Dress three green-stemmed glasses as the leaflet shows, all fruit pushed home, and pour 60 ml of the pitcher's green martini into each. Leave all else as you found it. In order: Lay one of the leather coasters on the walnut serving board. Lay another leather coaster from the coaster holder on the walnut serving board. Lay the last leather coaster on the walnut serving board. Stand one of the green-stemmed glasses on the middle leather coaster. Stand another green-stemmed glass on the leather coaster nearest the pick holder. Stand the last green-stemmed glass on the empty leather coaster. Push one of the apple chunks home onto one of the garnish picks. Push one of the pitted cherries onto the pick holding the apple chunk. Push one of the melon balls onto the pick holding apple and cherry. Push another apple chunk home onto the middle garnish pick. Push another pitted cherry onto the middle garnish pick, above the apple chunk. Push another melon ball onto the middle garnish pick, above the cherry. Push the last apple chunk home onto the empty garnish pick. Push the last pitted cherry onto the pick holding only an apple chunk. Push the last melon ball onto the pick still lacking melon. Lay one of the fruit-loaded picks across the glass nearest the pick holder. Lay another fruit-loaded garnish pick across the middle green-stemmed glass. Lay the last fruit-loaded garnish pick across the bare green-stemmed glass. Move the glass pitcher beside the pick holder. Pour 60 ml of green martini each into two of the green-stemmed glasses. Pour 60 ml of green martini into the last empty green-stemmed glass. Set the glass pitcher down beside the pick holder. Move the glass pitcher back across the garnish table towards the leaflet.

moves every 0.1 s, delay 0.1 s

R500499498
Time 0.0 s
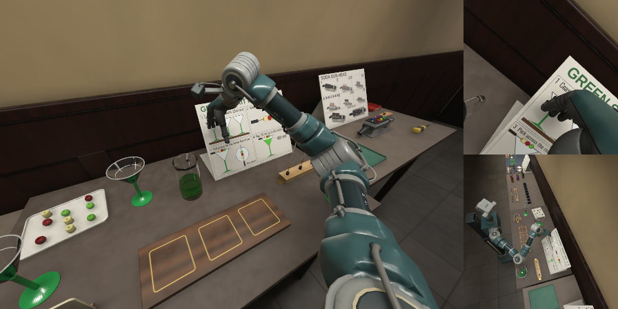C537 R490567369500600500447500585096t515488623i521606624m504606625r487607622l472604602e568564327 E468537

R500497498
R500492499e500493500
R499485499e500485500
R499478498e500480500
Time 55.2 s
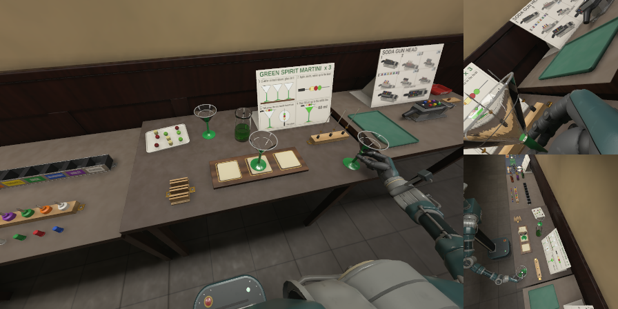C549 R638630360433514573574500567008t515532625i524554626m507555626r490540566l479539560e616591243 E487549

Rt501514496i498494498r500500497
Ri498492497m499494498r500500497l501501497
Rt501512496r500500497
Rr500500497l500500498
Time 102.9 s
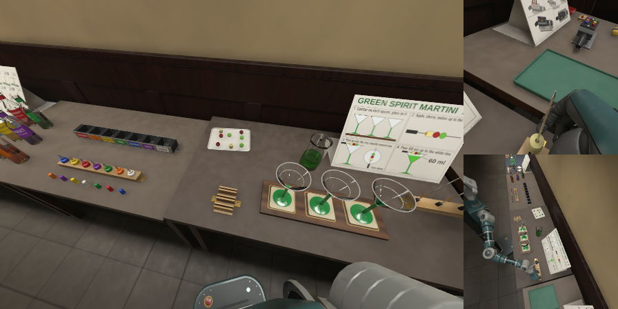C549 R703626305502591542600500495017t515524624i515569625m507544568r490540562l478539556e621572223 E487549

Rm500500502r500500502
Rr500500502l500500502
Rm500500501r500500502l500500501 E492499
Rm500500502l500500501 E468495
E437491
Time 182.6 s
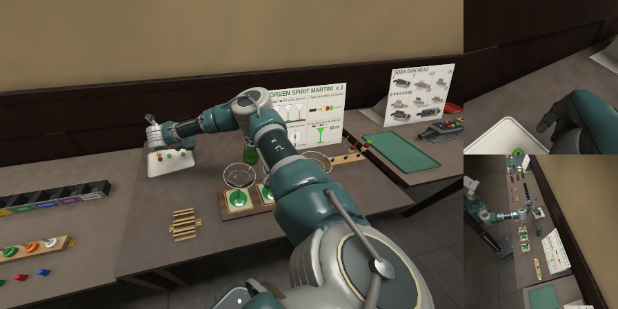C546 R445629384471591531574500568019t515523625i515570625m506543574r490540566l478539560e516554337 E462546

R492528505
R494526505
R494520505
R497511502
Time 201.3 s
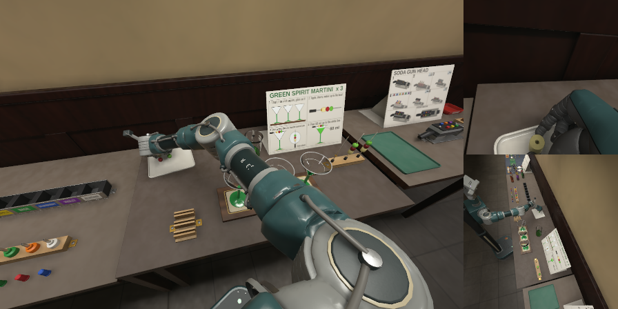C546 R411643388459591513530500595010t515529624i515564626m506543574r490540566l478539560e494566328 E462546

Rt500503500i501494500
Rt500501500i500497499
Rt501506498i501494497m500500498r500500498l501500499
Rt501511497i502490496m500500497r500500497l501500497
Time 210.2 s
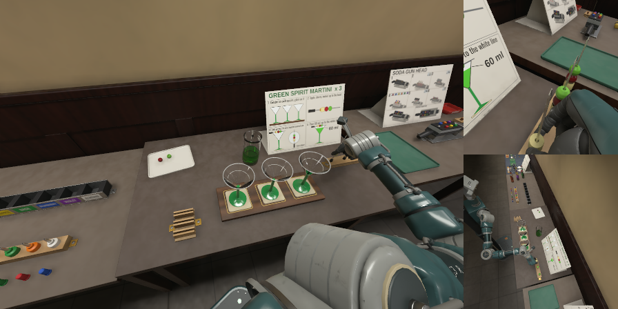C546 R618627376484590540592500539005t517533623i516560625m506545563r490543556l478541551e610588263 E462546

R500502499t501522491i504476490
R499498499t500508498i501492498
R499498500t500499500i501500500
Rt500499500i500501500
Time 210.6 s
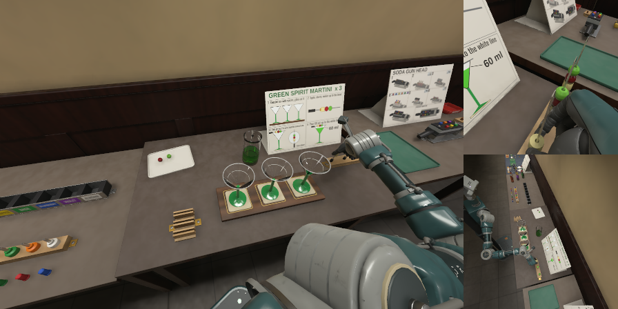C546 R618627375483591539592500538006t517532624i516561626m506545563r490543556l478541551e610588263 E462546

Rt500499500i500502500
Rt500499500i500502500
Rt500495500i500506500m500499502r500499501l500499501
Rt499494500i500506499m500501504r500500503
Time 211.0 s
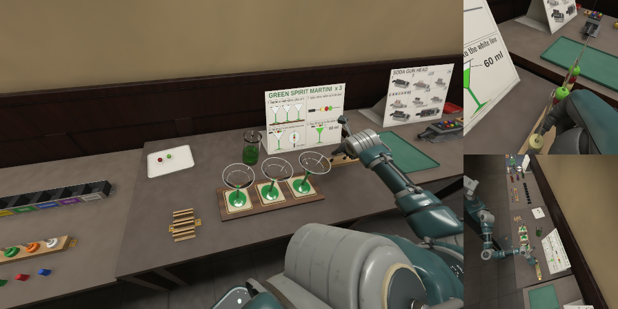C546 R618627375483591539592501538010t517530624i516564626m506545563r490543556l478541551e610587263 E462546

Rt498496500m500500505r500499504l500499504
Ri499502500m500500506r500499503
Rm500499505r500498506l501499506
Rm500499504
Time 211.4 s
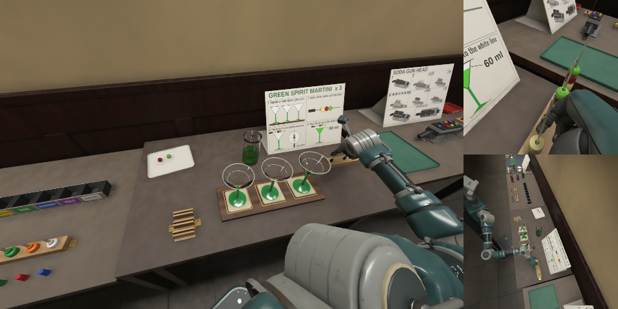C546 R618627375483591539592501538017t515525624i515569625m507544570r490542560l478540554e610587263 E462546

Ri500499500m500499503r500499504l501499504
Rm500500502r500500502
Rm500500502
Rr500500501
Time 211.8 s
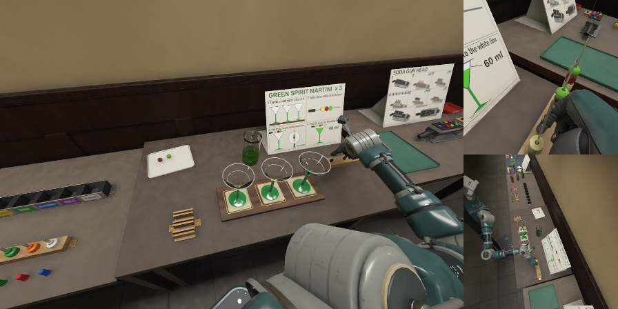C546 R618627375483591539592501538017t515525624i515569626m507543573r490541565l479539559e610587263 E462546

R499491499
R499478499
R500462497e502494504
R501450495
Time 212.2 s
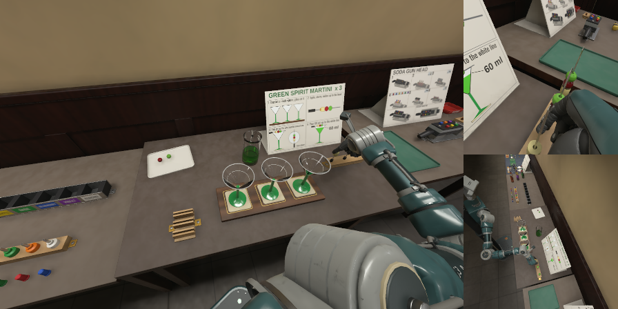C546 R618621375483591539592500538016t515525624i515569626m507543574r490541566l479539559e610586263 E462546

R499445494500499500500t500498501i500501500
R494447494500498500500
R480459496500495500500t500499500e502493507
R461476499500492500500e500497508
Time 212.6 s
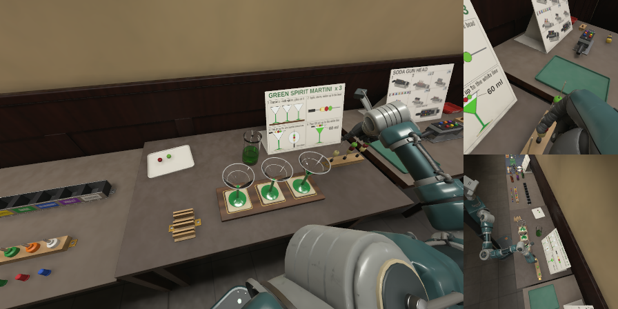C546 R617600372483591539592500540019t515523625i515570626m507543574r490541566l479539559e612582264 E462546

R446488502500489500500e499498510
R440493503500487500500e499496512
R440494502500487500500e499496513
R441494502500487500500e499494516
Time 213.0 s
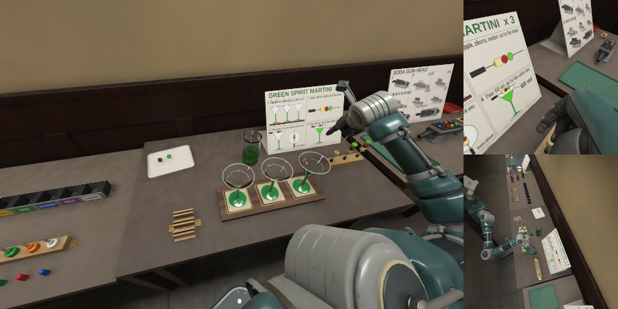C546 R595595373477591535584500554018t515523624i515570626m507543574r490541566l479539559e612580267 E462546

R441493502500487500500e499493518
R440494502500486500500e498491521
R440493502500487501500e497489524
R440493502500487501500e496487526
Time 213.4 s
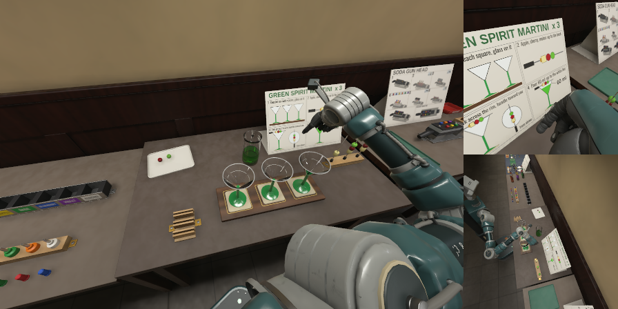C546 R571592373471591531573500569018t515523624i515570626m507543574r490541566l479539559e611577274 E462546

R441493502500487500500e494485529
R441494502500487500500e492482531
R440495502500487500500e490482532
R441497502500488500500
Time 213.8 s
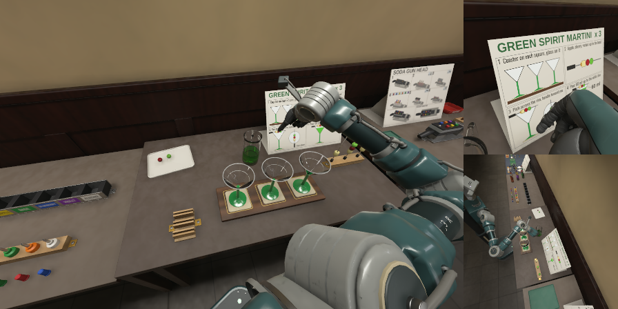C546 R547590374466591525559500581018t515523624i515570626m507543574r490541566l479539559e609571287 E462546

R441499501500489501500
R442503501500491501500
R442505501500492501500
R443507501500493500500
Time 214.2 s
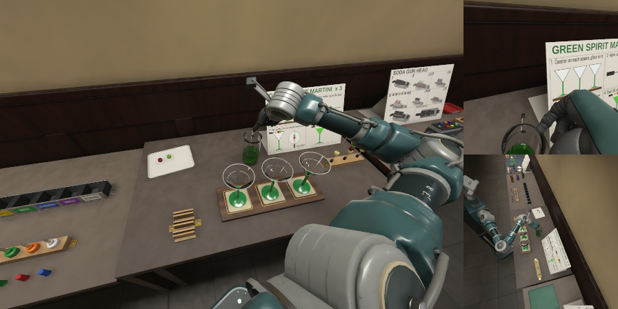C546 R523591375463591520547500588018t515523624i515570626m507543574r490541566l479539559e603561301 E462546

R443510501500494500500
R444513501501495500500
R444516500500496500500
R445518500500497500500
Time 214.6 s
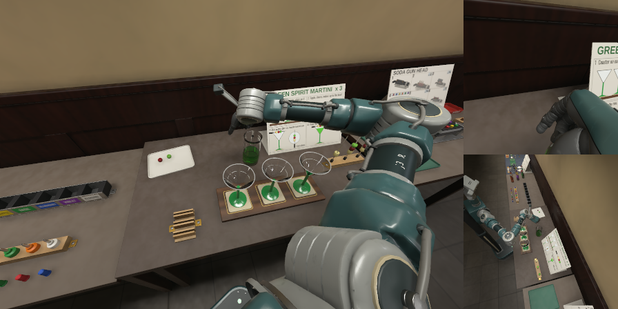C546 R500596376462591517540500592018t515523624i515570626m507543574r490541566l479539559e590549316 E462546

R444519500500497501500e451482530
R445521500e448486527
R445520500501498500500e446491524
R445521500501498500500e444498521
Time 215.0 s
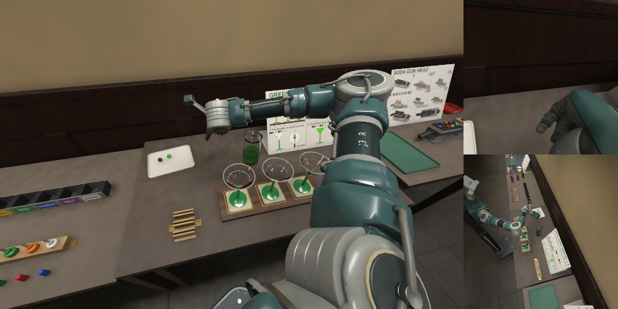C546 R477604376461591515537501593018t515523624i515570626m507543574r490541566l479539559e569540329 E462546

R445521500500498500500e444501517
R445521500500498500500e445504513
R445520500500498501500e443510510
R445521500501498501500e444513506
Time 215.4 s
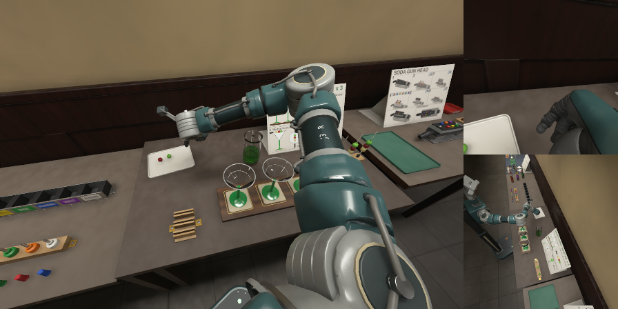C546 R455613377460591514534501594018t515523624i515570626m507543574r490541566l479539559e546540336 E462546

R445521500501498500500e444515502
R445521500500498500500e444516498
R448519500500498500500
R455517500
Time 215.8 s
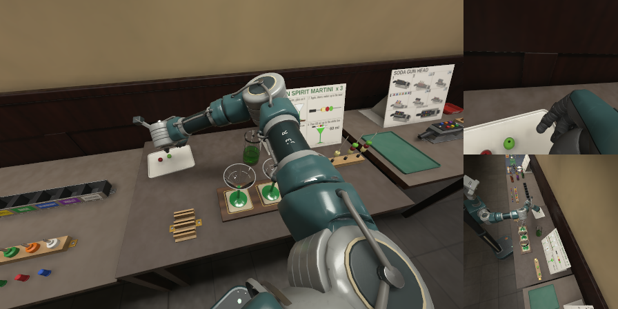C546 R432623377460591512531501595018t515523624i515570626m507543574r490541566l479539559e523546337 E462546

R468512499501499500500
R485505499
hold
hold
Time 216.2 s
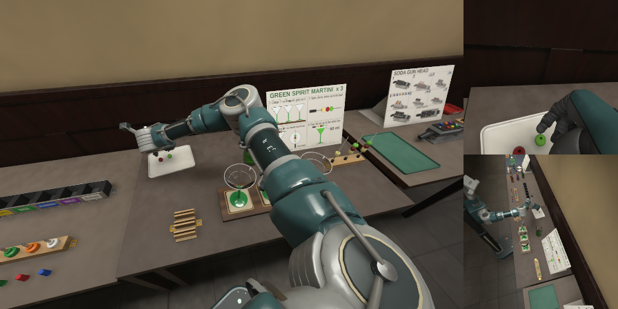C546 R421627377460591512530500595018t515523624i515570626m507543574r490541566l479539559e510551335 E462546

hold
hold
hold
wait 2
R498507500
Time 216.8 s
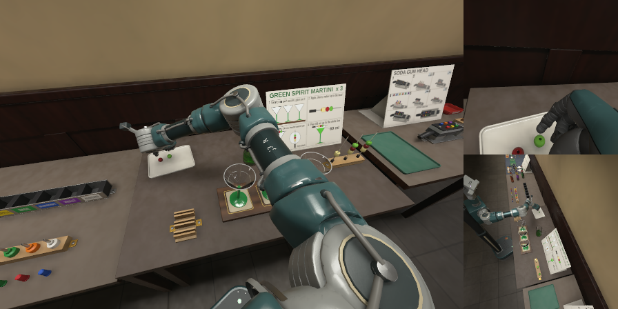C546 R421627377460591512530500595018t515523624i515570626m507543574r490541566l479539559e509551335 E462546

R496515501
R493522502e487515496
R492523502e485516495
R493522501e486516495
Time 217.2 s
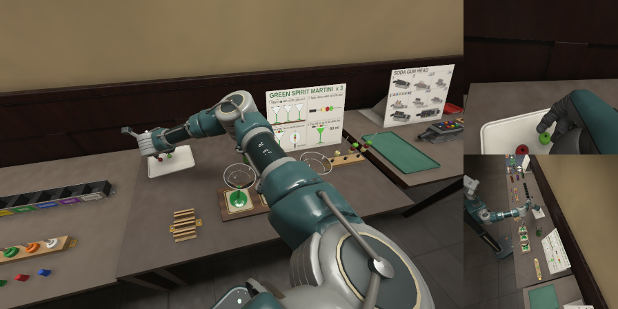C546 R419633378460591512530500595018t515523624i515570626m507543574r490541566l479539559e507554334 E462546

R494519501e490516495
R494517501e489513494
R495514501
R496509499
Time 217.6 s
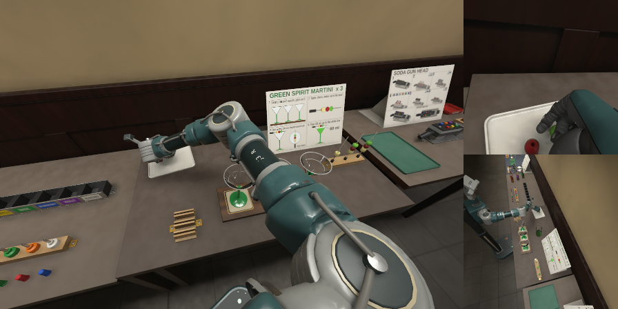C546 R417642379460591512530500595018t515523624i515570626m507543574r490541566l479539559e502561332 E462546

R499503499
hold
Rt500502500i500497500
Rt500504500i500495500
Rt500504500i500495500
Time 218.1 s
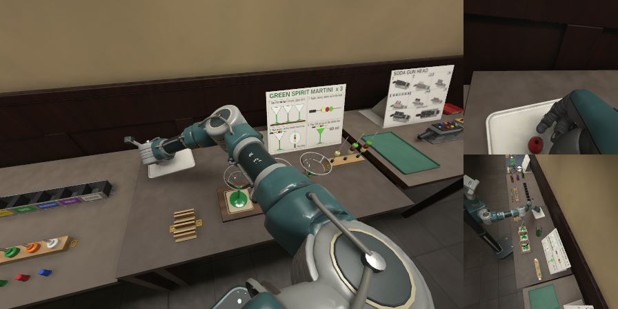C546 R416644379460591512530500595018t515524624i515570626m507543574r490541566l479539559e501563331 E462546

Rt500504500i500494500
Rt500504500i500494500
Ri501494500
Rt500504500i501494500
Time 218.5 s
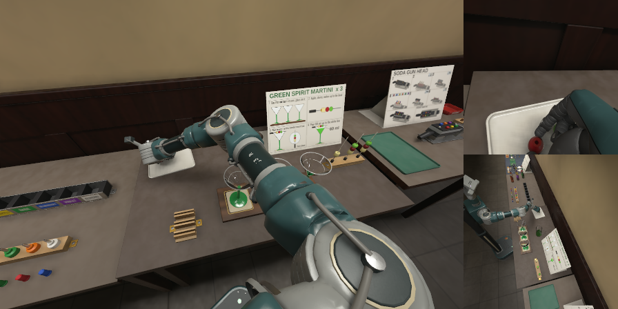C546 R416644379460591512530500595009t515529624i515562626m507543574r490541566l479539559e501563331 E462546

Rt500502500i501496499
Rt501507498i501492497m500500498r500500498l500500499
Rt501512496i502488495m500500497r500500497l501500497
Rt501513496m500500497
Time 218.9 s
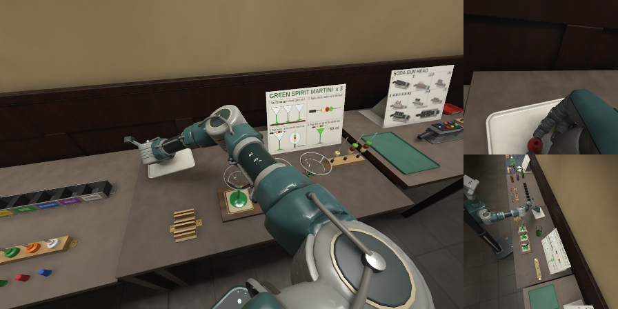C546 R416644379460591512530500595007t515529625i516560626m507543574r490541566l479539559e501563331 E462546

Rt501513496i502488496m500500497r500500497l501501497
Ri501488496m500500497r500500497l501501497
Rm500500497
Rm500500497r500500497l500500498
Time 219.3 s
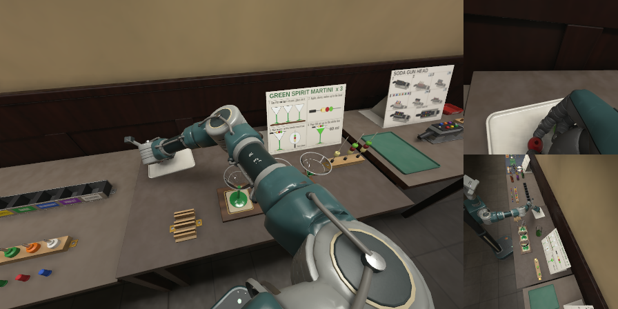C546 R416644379460591512530500595006t516531624i516559625m507544570r490541562l479540555e501563331 E462546

R500497499
R501486499m500500497r500501497l500500498
R503473498
R516466498m500500497r500501498l500501499
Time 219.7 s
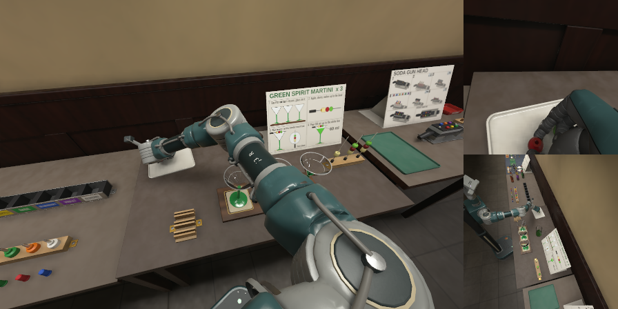C546 R416642379460591512530500595006t516531624i516559625m507544567r490541559l479540553e501562332 E462546

R530468497500501500500e533476512
R544472497500502500500
R551476496500502500500m500501498r500501499l500501499e548479510
R555478496500502500500e552481507
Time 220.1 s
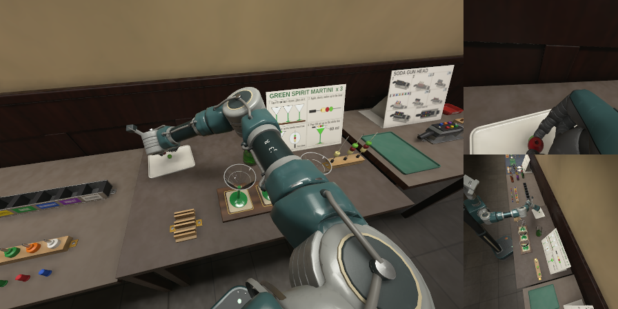C546 R427629379460591513531500595006t516531624i516559625m507544564r490541557l478541552e514552336 E462546

R555478496e554482503
R555478496499502500500e556484499
R555478496
R555478496500502499500
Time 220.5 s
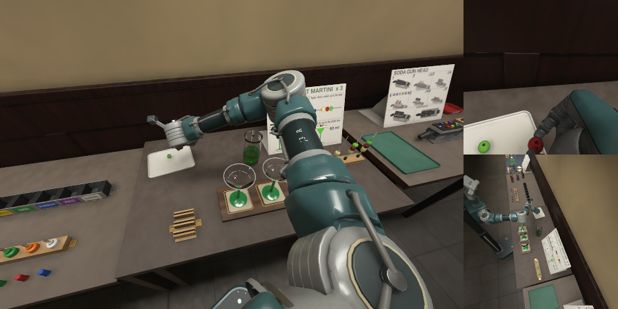C546 R449619378459590514534500594006t516531624i516559625m507545562r490542556l478541551e536544338 E462546

R555478496500502499500
R555478496500502499500e557496484
R555477496500502500500e556500480
R555478496500502500500e556504476
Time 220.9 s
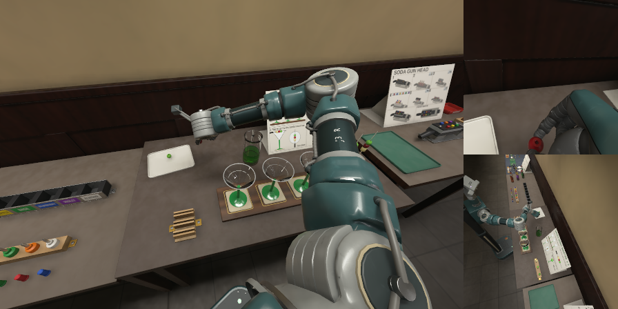C546 R471610377460591515536500593006t516531624i516559625m507545562r490542556l478541551e559541333 E462546

R554478496500502500500
R554479496500502499500
R555480496500503499500
R555483496499504500500
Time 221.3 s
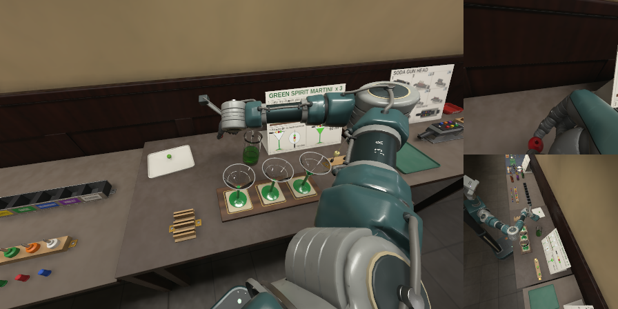C546 R494602376461590517539500592006t516531624i516559625m507545562r490542556l478541551e582545322 E462546

R555485496500505500500
R556487496500507500500
R556488495500508500500e529532461
R556491495500508500500
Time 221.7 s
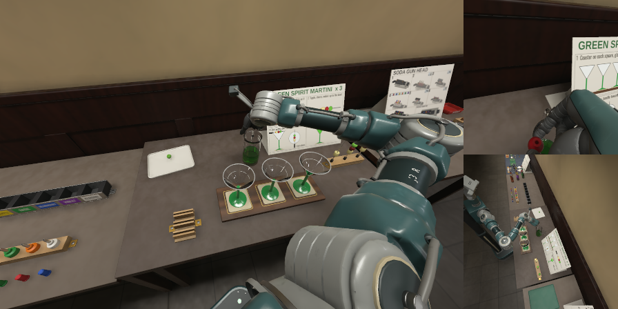C546 R516595375462590519545500589006t516531624i516559625m507545562r490542556l478541551e598556307 E462546

R556494495500509499500
R558496495500511499500
R558497495500512500500e513524464
R558499495500512500500e510525465
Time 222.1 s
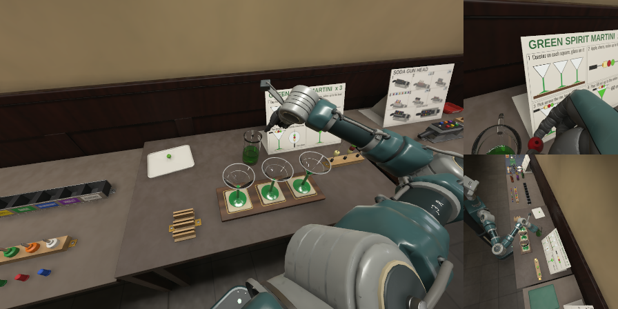C546 R540592374465591524556500583006t516531624i516559625m507545562r490542556l478541551e607567292 E462546

R557499495500512500500e507520469
R557500496500513499500e506516471
R558500496500513499500e504513474
R557500496500513500500e503512476
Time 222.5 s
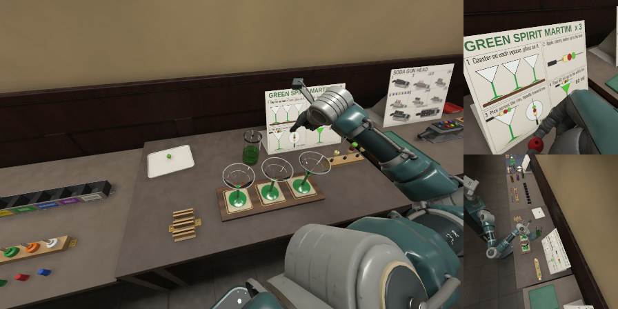C546 R564592373469591529570501572006t516531624i516559625m507545562r490542556l478541551e610576279 E462546

R557500495500513500500e502510479
R557500496500513499500e502507482
R557499496500513499500e502505484
R557499496500513500500e501504488
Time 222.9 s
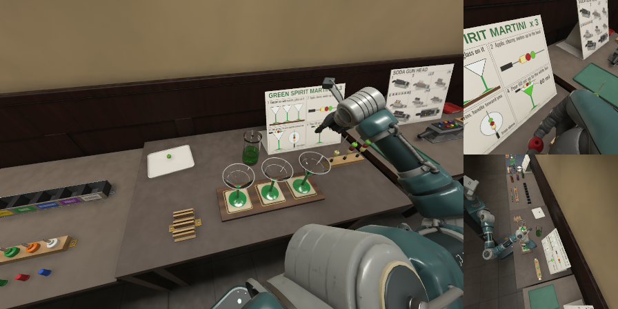C546 R588592372475591534582501558006t516531624i516559625m507545562r490542556l478541551e611580270 E462546

R556500496500512500500e500503491
R550500496500511499500e500502494
R541499497500509499500
R524499498500506499500
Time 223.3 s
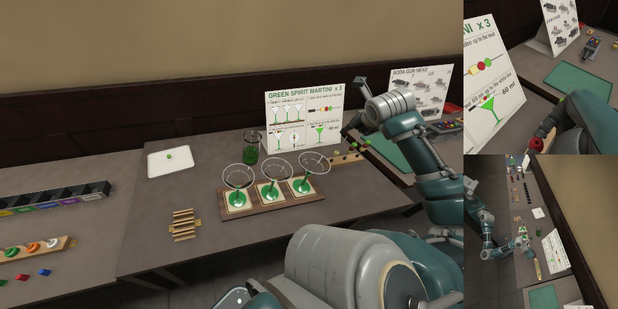C546 R611592371481591538590501543006t516531624i516559625m507545562r490542556l478541551e611581265 E462546

hold
hold
hold
hold
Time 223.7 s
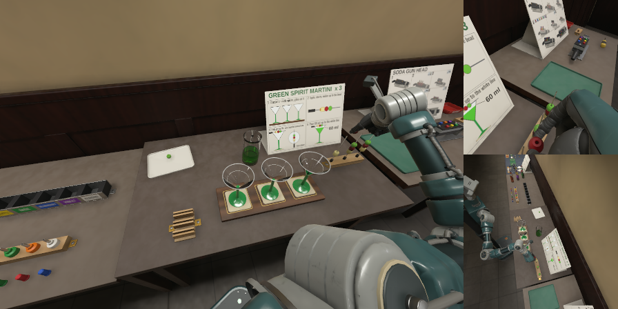C546 R618592370483591539592500539006t516531624i516559625m507545562r490542556l478541551e612581265 E462546

hold
R498500500
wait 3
R498502504
R497505508
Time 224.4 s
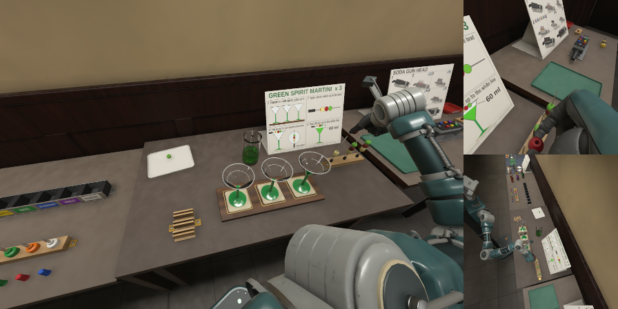C546 R617592371484591539592500539006t516531624i516559625m507545562r490542556l478541551e612581265 E462546

R497507509
R498508508
R500509505
R501508503
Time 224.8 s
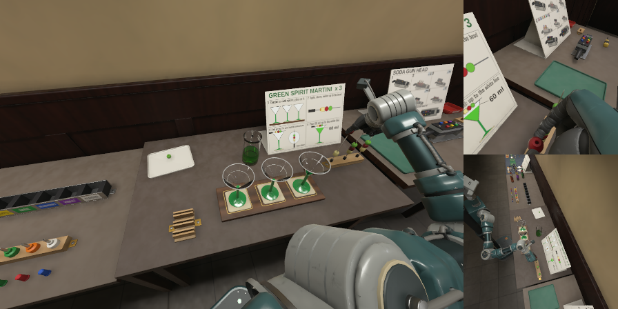C546 R617596374484591538592500539006t516531624i516559625m507545562r490542556l478541551e612580267 E462546

R502508501
R502507501
R501505500
hold
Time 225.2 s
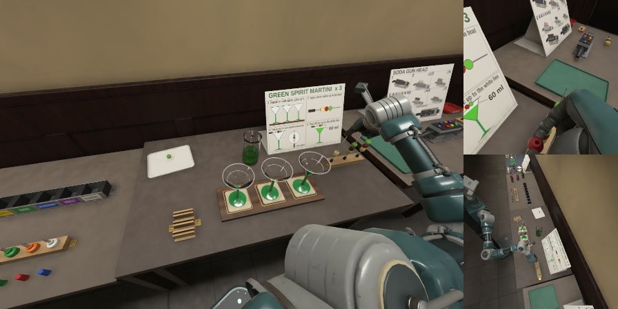C546 R618599375484591539592500539006t516531624i516559625m507545562r490542556l478541551e612581267 E462546

hold
hold
Rt501520493i504480492m500500501
R499503499t503530488i506471486
R498519499i505470485
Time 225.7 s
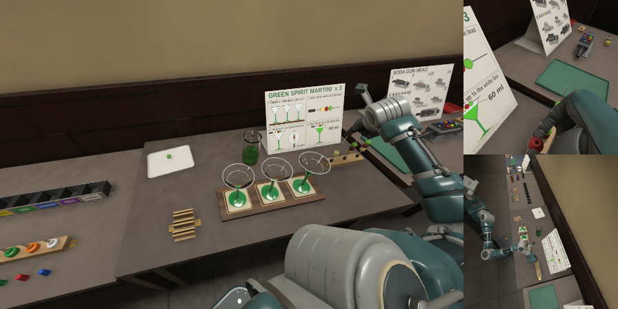C546 R618599375484591539592500539005t515532624i518559625m507545563r490542556l478541551e612581267 E462546

R497535499t504530487r499501500e497511494
R498540499
R498532500m500500499r500501499
R499526499
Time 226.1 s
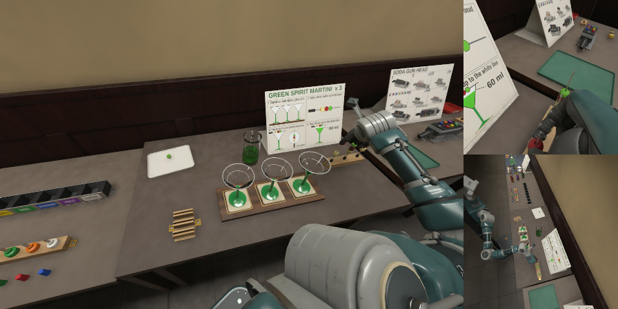C546 R618612375484591539592500539002t515534623i517557625m507545563r490543556l478541551e611584264 E462546

R499524499
R499518499
R499512500
R499508500
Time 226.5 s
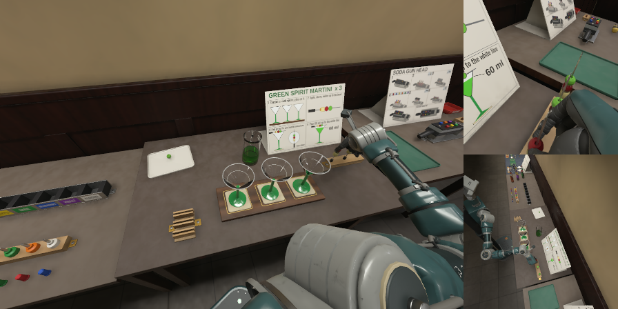C546 R618621375484591539592500539003t515533623i517557625m507545562r490543556l478541551e610586263 E462546

R499507499
R499507499
R500509499e498505501
hold
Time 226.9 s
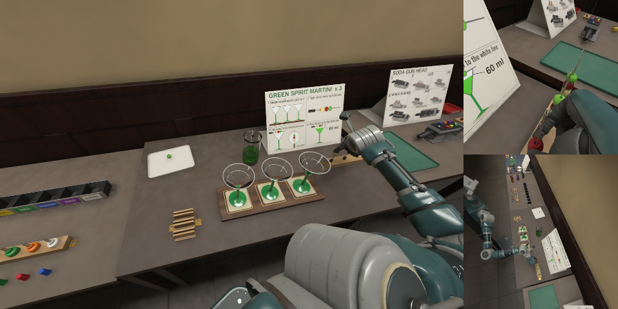C546 R618623376484590539592500539004t515532624i517557625m507545562r490543556l478541551e610586263 E462546

hold
hold
R499502499t504523491i503478490
R499498499t501508498i501492498
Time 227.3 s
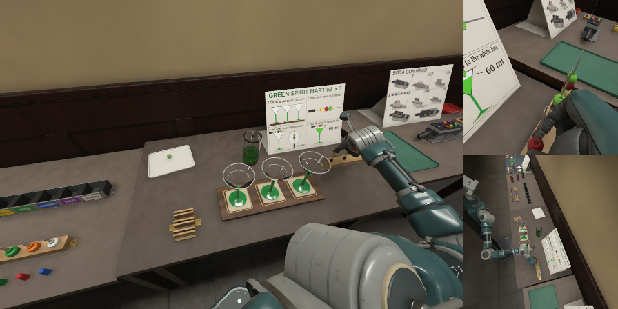C546 R618623376484590540592500539005t515531624i517557625m507545562r490543556l478541551e610587264 E462546

R498498500t499500500i499500500
Rt500499500i500501500
Rt500499499i500501499
Rt500499499i500501499
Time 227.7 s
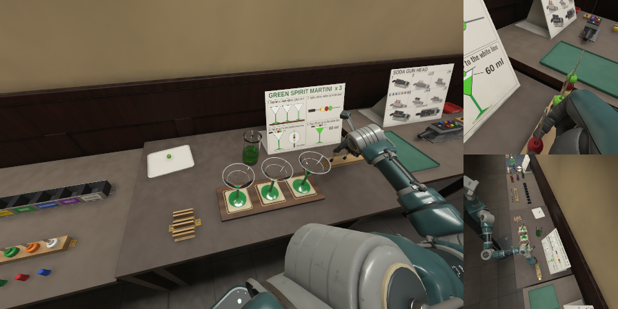C546 R618622375484591539592500539009t515529624i517560626m507545562r490543556l478541551e610587263 E462546

R499499499t500496500i499506500m500500502r500499501l500499501
Rt500494501i498509500m500499506r500499502l501497503
Rt500497501m500498507r500498506l501498505
Ri499503500m499499507r500499504
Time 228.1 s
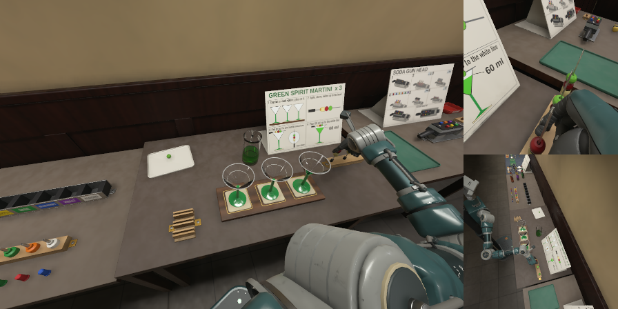C546 R618622375484591539592500539017t515524624i516567625m507544566r490542557l478539553e610587263 E462546

Rt500501500m499500506r500497504l500500503
Rm500500502r500499505
Rm500500502l500500502
Rm500500502
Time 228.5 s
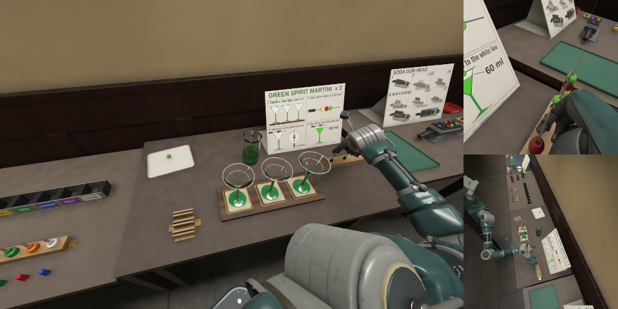C546 R618622375484591539592500539017t515524624i515569625m506543572r490540564l478539557e610587263 E462546

R499494499l501500502
R499482499
R500466498l500500502
R501453495l500500501e503491504
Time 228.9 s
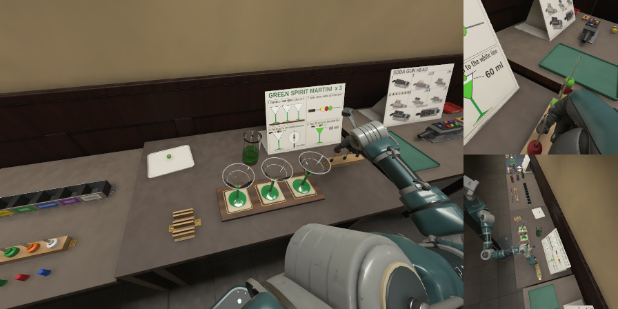C546 R618617375484591539592500539017t515524624i515569625m506543574r490540566l479539559e610586263 E462546

R499446493t500499500i500501500e503491505
R493445494e503489509
R482451497500498500500i500501500e502488513
R467464500e501490515
